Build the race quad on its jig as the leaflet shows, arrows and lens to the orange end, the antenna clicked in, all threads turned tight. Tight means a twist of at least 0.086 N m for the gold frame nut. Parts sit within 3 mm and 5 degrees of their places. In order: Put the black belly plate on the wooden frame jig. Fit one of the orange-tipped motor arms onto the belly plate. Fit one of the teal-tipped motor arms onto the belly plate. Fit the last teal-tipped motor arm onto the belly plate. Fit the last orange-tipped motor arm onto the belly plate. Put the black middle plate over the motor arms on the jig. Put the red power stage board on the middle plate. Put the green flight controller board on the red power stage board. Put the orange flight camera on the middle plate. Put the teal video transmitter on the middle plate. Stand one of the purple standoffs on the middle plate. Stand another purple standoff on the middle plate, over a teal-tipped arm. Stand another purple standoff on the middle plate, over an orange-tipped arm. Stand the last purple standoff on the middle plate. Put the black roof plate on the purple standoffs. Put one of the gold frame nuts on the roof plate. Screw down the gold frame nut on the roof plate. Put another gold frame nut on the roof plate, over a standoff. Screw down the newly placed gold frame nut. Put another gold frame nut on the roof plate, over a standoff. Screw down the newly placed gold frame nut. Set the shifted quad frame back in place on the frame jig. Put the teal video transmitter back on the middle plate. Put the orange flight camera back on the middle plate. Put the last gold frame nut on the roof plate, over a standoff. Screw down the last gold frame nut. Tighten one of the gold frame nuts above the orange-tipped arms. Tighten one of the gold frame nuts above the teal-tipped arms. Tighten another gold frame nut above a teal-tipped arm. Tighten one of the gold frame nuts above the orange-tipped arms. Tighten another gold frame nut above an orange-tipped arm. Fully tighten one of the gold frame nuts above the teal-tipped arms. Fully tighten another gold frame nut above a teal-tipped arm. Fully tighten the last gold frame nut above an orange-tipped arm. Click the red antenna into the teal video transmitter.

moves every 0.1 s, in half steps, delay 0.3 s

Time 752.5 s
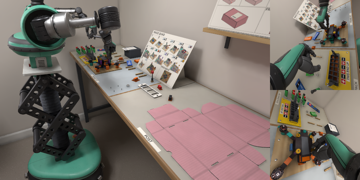C527 R451597575500600500507500600000t512540624i523558626m506552624r490542558l479541552e472520474 L411573634500600500407500538021t515478625i515428625m506456575r490460566l479461560e309522625

R497498501t500501500i499500501
Rt501500500i499501500m500501500
Rt501499499i500501499m500502499
Rt501499499i500502499m500502499
Rt502496500i500505500m500507500r500500501l500499501
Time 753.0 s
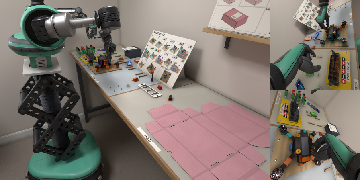C527 R451597575500600500507500600005t511537625i523560627m506554625r490542558l479541553e472520474 L411573634500600500407500538021t515478625i515428625m506456575r490460566l479461560e309522625

Rt504493500i500506500m500510501r500499504
Rt504493500i500503500m500509501r500499505l501498503
Rt502497500i500499500m500504501r500499505l500499505
Rr500499503
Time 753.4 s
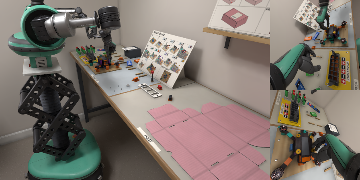C527 R451597575500600500507500600013t512533624i523564626m506559624r490542559l479540553e472520474 L411573634500600500407500538021t515478625i515428625m506456575r490460566l479461560e309522625

Rm500499500r500500502
R500498500r500500502l500500502
hold
R500498500
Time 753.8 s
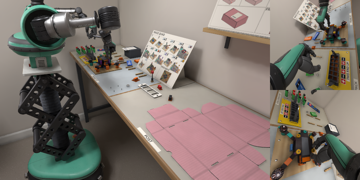C527 R451597575500600500507500600020t515529624i523564626m506565625r490540565l478539558e472520474 L411573634500600500407500538021t515478625i515428625m506456575r490460566l479461560e309522625

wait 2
R498498499500486500500i500501500
R495498497500470500500
R496500498500454500500
R500500500500442500500
R502500501500434500500
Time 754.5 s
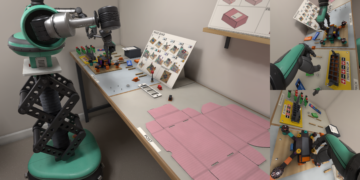C527 R450596575500600499500501600020t515529624i523564626m506564625r490540566l478539559e472519474 L411573634500600500407500538021t515478625i515428625m506456575r490460566l479461560e309522625

R501500498502432501500
R498500499502442501500e499540511
R500498500500458500500
R500498500500476500500
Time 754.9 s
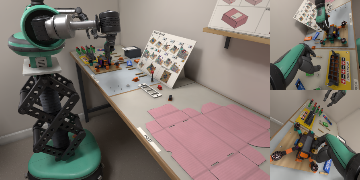C527 R450597575500600499458501591021t515529624i523565626m506564625r490540566l478539559e473524474 L411573634500600500407500538021t515478625i515428625m506456575r490460566l479461560e309522625

hold
hold
hold
hold
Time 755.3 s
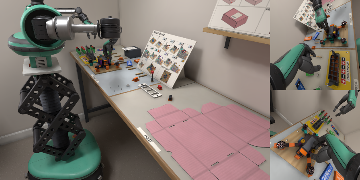C527 R450596575499600500436500577021t515529624i523565626m506564625r490540566l478539559e473531477 L411573634500600500407500538021t515478625i515428625m506456575r490460566l479461560e309522625

R500502500t500502500i500497500m500498500
R500504500t500505500i500494500m500495500
Ri500494499
Rt500504500i500494499m500495500
Rt500504500m500496500
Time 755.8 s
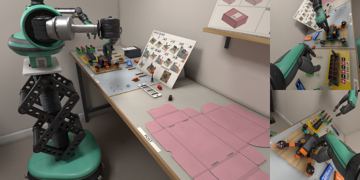C527 R450597575500600500436500577018t515530624i523563626m506563625r490540566l478539559e473531477 L411573634500600500407500538021t515478625i515428625m506456575r490460566l479461560e309522625

R500502500499502497500t500506498i500497499m500498499r500500499
R500502500500514500500t500502500i500499500m500498500r499500500
R498500499500530500500t500504499i500499500m500498499
R498500499500548500500t501511497i499496499m500495498r500500498l501501498
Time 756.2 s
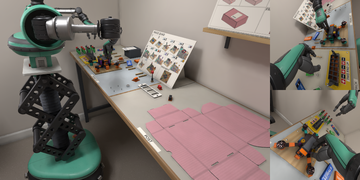C527 R450597575500600500436500577008t515534625i524557625m506558625r490540566l478539559e473531477 L411573634500600500407500538021t515478625i515428625m506456575r490460566l479461560e309522625

R497500501500560500500t502518493i498492497m500492496r500500497e498440495
R497500501500566500500t502515495i499494498m500493497l501501497e496442498
R497500501500566500500t502516494i499493497r500500497e497472501
R497500501502556501500m499492496r500500497l501500498
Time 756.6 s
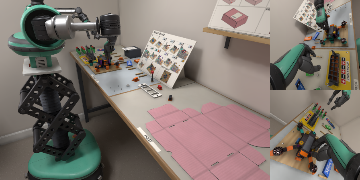C527 R450597575500600500459500591005t515537624i524556625m506557625r490540565l479539558e473527475 L411573634500600500407500538021t515478625i515428625m506456575r490460566l479461560e309522625

R499498502502542501500t503517493i498493497r500500497l500500498
R499498502500524500500r500500497l500500498
hold
Rr500501497l500501498
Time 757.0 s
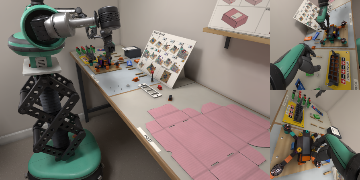C527 R450597575500600500501500600005t514536624i524556625m506557625r490540561l479540555e472520474 L411573634500600500407500538021t515478625i515428625m506456575r490460566l479461560e309522625

hold
Rt502513496i499494498m500494498l500500499
Rt501505499i499498499m500498499r500500501l500499501
Rt500499500i500501500m500501500
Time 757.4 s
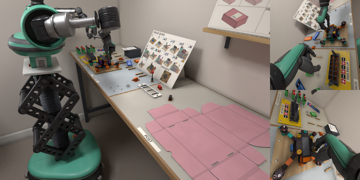C527 R450597575500600500508500600005t515536624i524556625m505557625r490541558l478541553e472520474 L411573634500600500407500538021t515478625i515428625m506456575r490460566l479461560e309522625

Rt500499500i500502500m500501500r500499501
Rt500499500i500502500m500502500
Rt500499500i500503500m500502500
Rt500497499i500504500m500504499
Rt501497499m500503500
Rm500503500r500500501l501500501
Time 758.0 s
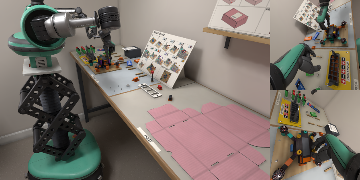C527 R450597576500600500508500600011t514533624i524559625m505559625r490540559l478540553e472520475 L411573634500600500407500538021t515478625i515428625m506456575r490460566l479461560e309522625

Rt500499501i500502501r500500503l501499502
Rt500499501r500500503l501498503
R500498500m501501500
R500496500r500500502l500500502
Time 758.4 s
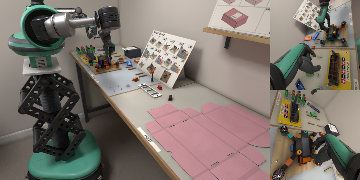C527 R450597576500600500508500600017t515530623i524562625m505563625r490540559l478540554e472520475 L411573634500600500407500538021t515478625i515428625m506456575r490460566l479461560e309522625

Rr500500502
Rr500500502l500500502
Rr500500502
Rr500500502l500500501
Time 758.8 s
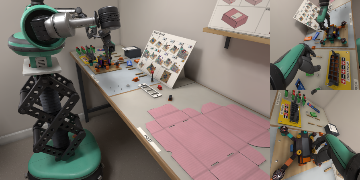C527 R450597576500600500508500600019t515530624i524564626m506564625r490540563l479538557e472520475 L411573634500600500407500538021t515478625i515428625m506456575r490460566l479461560e309522625

R501500498500498500500l500501501
R501500498500486500500r500501501
R500498500500470500500
R500498500500454500500
R501500498500442500500
R501500498500434500500
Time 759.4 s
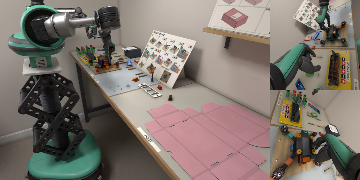C527 R450597575500600500503500600019t515529624i524564626m506564625r490540566l478539559e472520474 L411573634500600500407500538021t515478625i515428625m506456575r490460566l479461560e309522625

R500500500500432500500
R500498500500442500500
R498498499502456501500e497526519
R498500499500476500500
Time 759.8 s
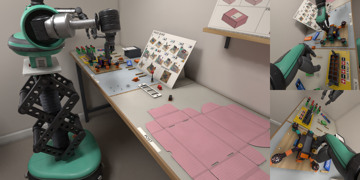C527 R450597575500600500464501593019t515529624i524564626m506564625r490540566l478539560e473524474 L411573634500600500407500538021t515478625i515428625m506456575r490460566l479461560e309522625

R498500499500492500500
hold
hold
hold
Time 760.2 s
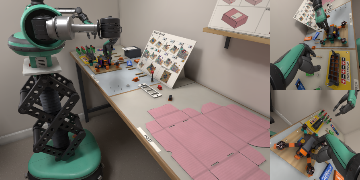C527 R450596575500600500436500577019t515529624i524564626m506564625r490540566l478539560e472530477 L411573634500600500407500538021t515478625i515428625m506456575r490460566l479461560e309522625

hold
R502502501t500505500i500494500m500496501
R502504501
Rt500505500i500494499m500495500
Rt500501500i499497499m500499499
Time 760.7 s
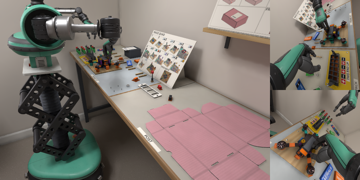C527 R450596575500600500436500577019t515530624i524564626m506564625r490540566l478539560e472530477 L411573634500600500407500538021t515478625i515428625m506456575r490460566l479461560e309522625

R500502500t501506499i499495499m500497499r500500499
R500502500500502500500t500503500i500499500r499500500
R500502500500516500500t501505499i500498500
R500502500500532500500t501512496i499495498m500495498r500500498l501500498
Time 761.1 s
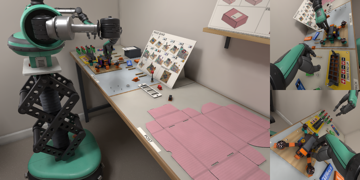C527 R450597575500600500436500577010t515534625i524557625m506560625r490540566l478539559e472531477 L411573634500600500407500538021t515478625i515428625m506456575r490460566l479461560e309522625

R499502502498550499500t500504499i499499500m500499500r501500500l501500500
R499500502498564499500t501508498i499497499m500497499r500500499l501500499
R497498501501568498500t503514495i499494498m499494498r500500497l500500498
R497500501502566501500m499494497l501500497e498470495
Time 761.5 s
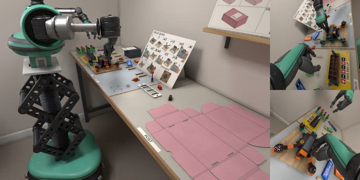C527 R450597575500600500450500586002t515539624i524554625m506557624r490540565l479539559e473529475 L411573634500600500407500538021t515478625i515428625m506456575r490460566l479461560e309522625

R499500502502558501500t503509497i499496498m500496498r500500497e503520495
R499500502502548501500t504508498i498497499r500500497l501501498
R499500502502534501500m500496498l500500498
Rt505512496i498496498r500500497l500500498
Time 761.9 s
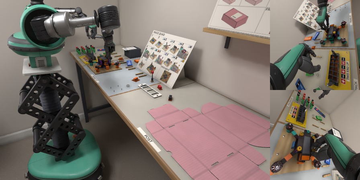C527 R450597575500600500495500600003t513538624i524555625m506558625r490540562l479539556e472519474 L410573634500600500407500538021t515478625i515428625m506456575r490460566l479461560e309522625

R501500503t505511497i499496498l500500498
Rt501509497i500497499r500501498l500501498
Rt499510496i500497499m500495498
Rt499505498i499498499m500498499
